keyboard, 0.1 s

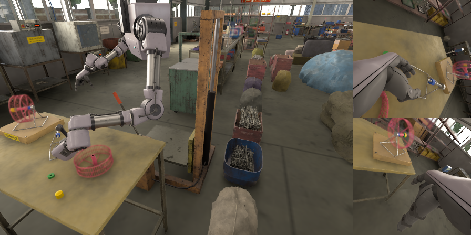R -704 479 1329, 0 100 0, -89 0 -45, 71, tips 15 -12 123, 26 104 124, 5 44 74, -11 40 67, -27 38 60. L -533 519 689, -42 25 87, 63 -61 48, 40, tips 15 -19 124, 23 -74 126, 5 -74 125, -11 -40 66, -27 -38 59. Base. Camera 625, 0 49 87, 100 1 0

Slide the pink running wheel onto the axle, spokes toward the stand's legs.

L> d9 s2 k4 e1 l1
